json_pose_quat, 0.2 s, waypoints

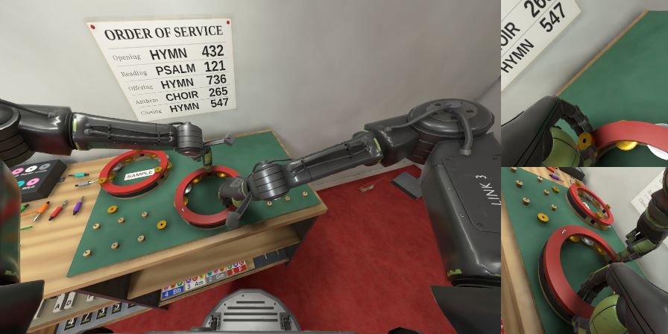R 375 53 57, 4 0 -100, 59 81 2, 21, tips 14 29 123, 23 66 125, 6 64 125, -10 43 56, -22 42 51. L 540 160 70, -1 1 -100, -98 -19 1, 19, tips 16 -31 123, 23 -64 124, 6 -66 124, -10 -40 61, -21 -40 55. Base. Head 0 46. Camera 103 1 515, 70 0 -72, 0 -100 0
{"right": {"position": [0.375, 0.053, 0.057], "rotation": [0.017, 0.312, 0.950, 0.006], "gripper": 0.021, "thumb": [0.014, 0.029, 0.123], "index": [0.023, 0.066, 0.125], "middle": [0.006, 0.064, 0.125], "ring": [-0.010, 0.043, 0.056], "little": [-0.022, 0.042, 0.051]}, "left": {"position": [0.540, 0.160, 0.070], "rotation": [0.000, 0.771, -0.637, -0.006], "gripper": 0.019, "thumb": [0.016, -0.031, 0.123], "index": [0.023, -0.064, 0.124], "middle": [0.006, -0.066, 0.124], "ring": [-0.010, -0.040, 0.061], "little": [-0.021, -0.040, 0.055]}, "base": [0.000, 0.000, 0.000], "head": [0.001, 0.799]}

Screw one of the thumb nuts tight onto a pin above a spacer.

{"right": {"position": [0.376, 0.053, 0.057], "rotation": [0.017, 0.311, 0.950, 0.006], "gripper": 0.006, "thumb": [0.014, 0.047, 0.118], "index": [0.023, 0.057, 0.123], "middle": [0.006, 0.056, 0.122], "ring": [-0.010, 0.044, 0.055], "little": [-0.021, 0.041, 0.051]}, "left": {"position": [0.541, 0.160, 0.070], "rotation": [0.002, 0.632, -0.775, -0.003], "gripper": 0.004, "thumb": [0.016, -0.042, 0.120], "index": [0.023, -0.061, 0.123], "middle": [0.006, -0.062, 0.123], "ring": [-0.010, -0.040, 0.059], "little": [-0.021, -0.040, 0.054]}}
